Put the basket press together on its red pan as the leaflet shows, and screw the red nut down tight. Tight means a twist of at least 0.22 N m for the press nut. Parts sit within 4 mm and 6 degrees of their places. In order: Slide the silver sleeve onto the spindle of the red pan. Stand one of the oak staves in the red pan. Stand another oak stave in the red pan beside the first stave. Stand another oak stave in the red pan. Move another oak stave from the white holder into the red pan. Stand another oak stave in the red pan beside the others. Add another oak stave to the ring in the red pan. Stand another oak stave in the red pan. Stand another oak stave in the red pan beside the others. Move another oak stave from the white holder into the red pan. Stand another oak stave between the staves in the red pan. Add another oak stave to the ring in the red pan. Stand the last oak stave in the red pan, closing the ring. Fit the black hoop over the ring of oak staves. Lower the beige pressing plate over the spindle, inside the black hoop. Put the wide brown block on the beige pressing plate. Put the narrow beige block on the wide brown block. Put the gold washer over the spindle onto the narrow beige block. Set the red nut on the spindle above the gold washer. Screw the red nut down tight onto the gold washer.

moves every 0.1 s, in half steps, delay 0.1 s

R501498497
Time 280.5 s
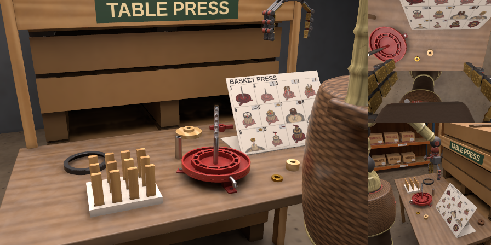C518 R581524526500600500594500534132e596390445

R490502506500506500500
R468508521500516500500
R442516536500532500500
R422522549500548500500
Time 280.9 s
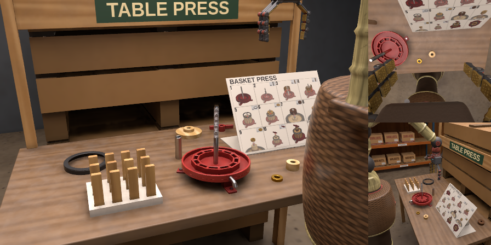C518 R575526531500600499597500523132e593393450

R414526554501562502500
R410526556503572501500
R414524554503576501500
R414524552504578502500
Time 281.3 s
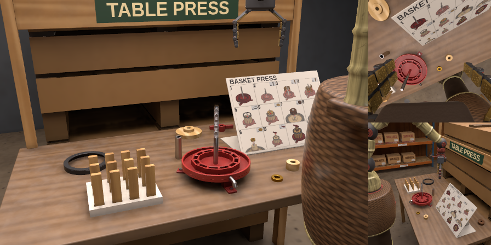C518 R556532543501600499596499472132e583401462

R415526553502576503500
R412526555502574503500
R415524556504568502500
R420524553504558502500
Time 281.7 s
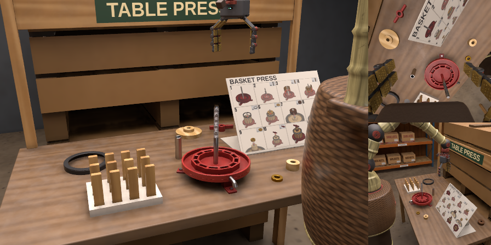C518 R537539555501600499568499427132e573413473

R436518541502542503500
R456512528501526502500
R477504516503512501500
hold
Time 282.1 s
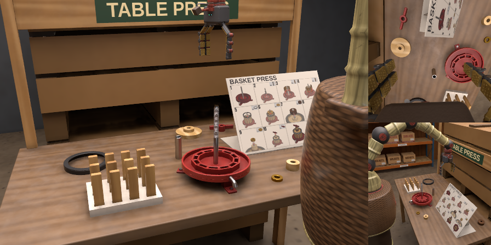C518 R526542562501600499550499413132e566421479

R502496499
hold
R503498501501500502500
R503498501
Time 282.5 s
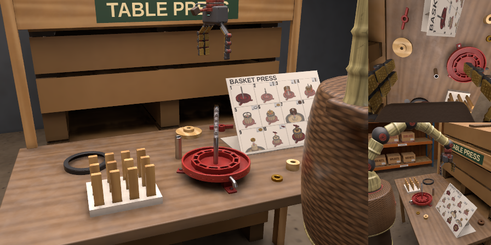C518 R526542562500600500550500413132e566421479

hold
B504503500
B511508500
B518514500
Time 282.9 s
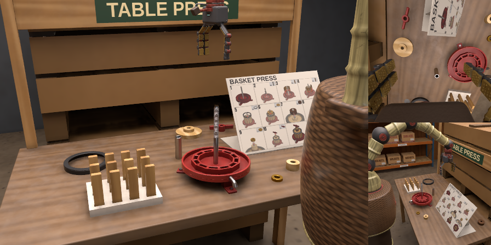C518 R525542563500600501550501413132e564421480

B523518500
B527520500
B529521500
B528521500
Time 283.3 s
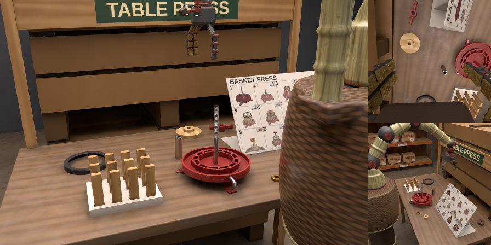C518 R512543571500600500550500413132e553421488

B525519500
B521516500
B515511500
hold
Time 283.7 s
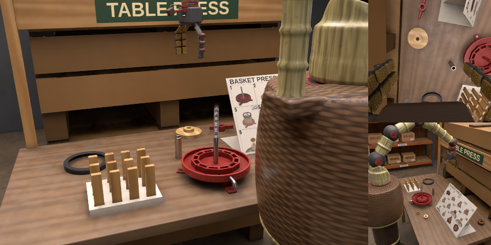C518 R503542577500600500550500413132e544420493

hold
hold
hold
hold
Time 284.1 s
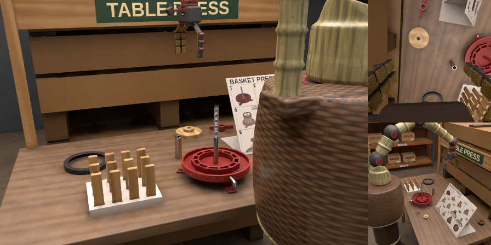C518 R504542577500600500550500413132e544420493

hold
hold
hold
hold
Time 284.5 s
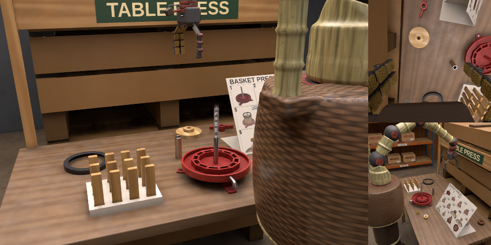C518 R503543577500600500550500413132e543421494

hold
hold
R499476491
R497464479
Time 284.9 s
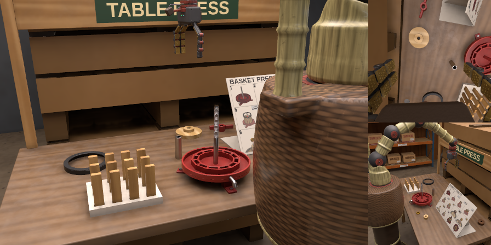C518 R503541576500600500550500413132e544420493

R492494454500502500500
R488546431500504500500
R485578426500508500500
R482582432500510500460
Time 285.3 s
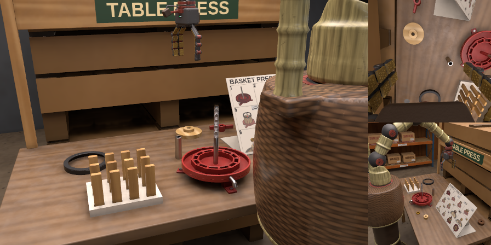C518 R500548564500600501547501412132e542417488

R485586435498510501460
R487586434498510501460
R489584433501510502500
R486584432501510502460
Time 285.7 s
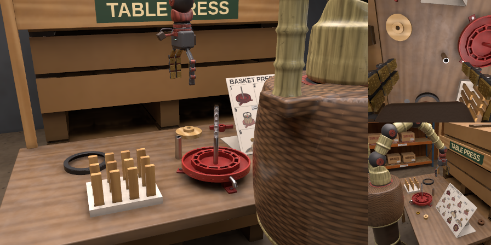C518 R496567551500600500540500408120e536422487

R486584432501510502460
R485584435500510500460
R488580440498508501460
R488574447499506503460
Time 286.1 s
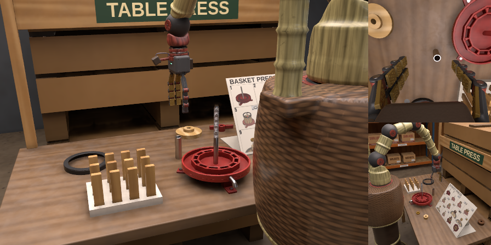C518 R493585537501600500533500406084e529430487

R494558462501504502466
R499538478
R501518490
hold
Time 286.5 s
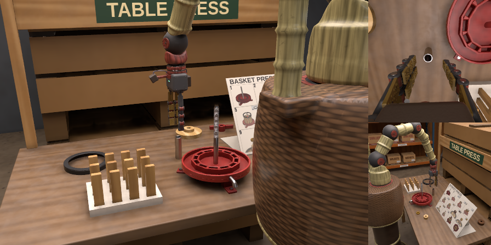C518 R492595532501600500531500405050e526436487

hold
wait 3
R503494498
R503492498
hold
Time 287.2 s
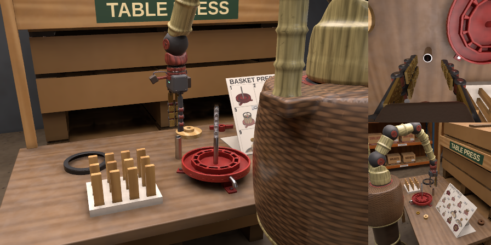C518 R492595532500600500532500405050e526436487

hold
hold
R504514502
R506532506
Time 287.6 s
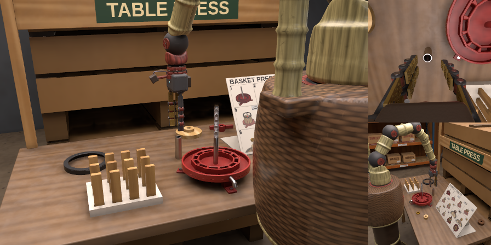C518 R492595532500600501532500405050e526436488

R507548505
R505550504500500500466
R505542501
R504528500501500502500
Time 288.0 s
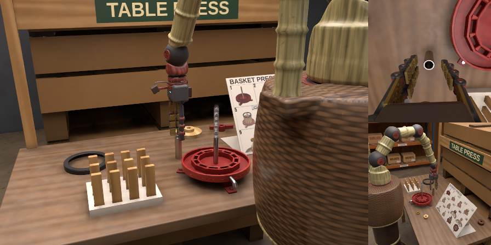C518 R492606533501600500532499405050e524445491

R503512498
hold
hold
hold
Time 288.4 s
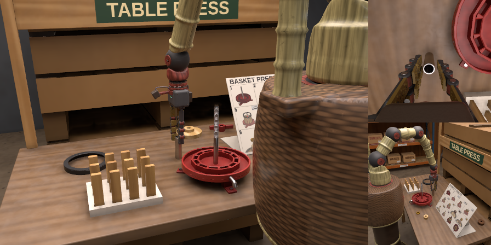C518 R493608533500600500532500405024e524447492

hold
hold
R502474499
R502446499
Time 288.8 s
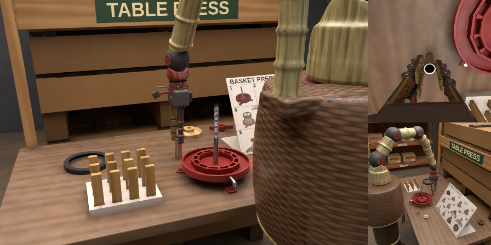C518 R493607533500600500532500405024e524446492

R505416497
R512400493
R524394489
R537396483
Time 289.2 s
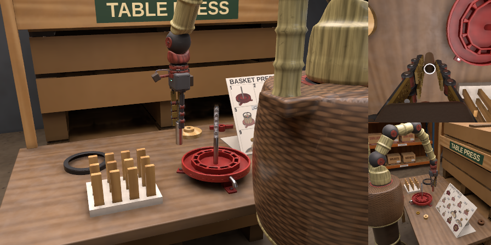C518 R495588532500600501532501405024e530430485

R552406474
R563416469
R571424464
R573428463
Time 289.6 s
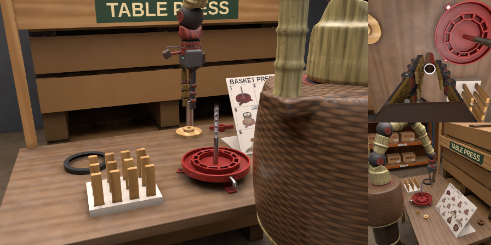C518 R507570526499600501532501405024e541414476

R573430458
R573430454
R567430448
R558430441
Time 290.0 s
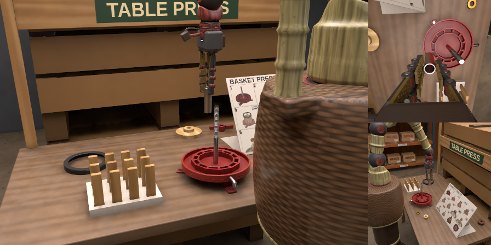C518 R521556516499600501532501405024e553400464

R541436435
R524446433
R512460445
R508474461
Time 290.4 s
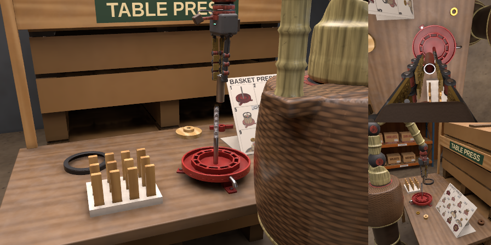C518 R527545503500600501532501405024e560392450

R505486481
hold
hold
R488500495
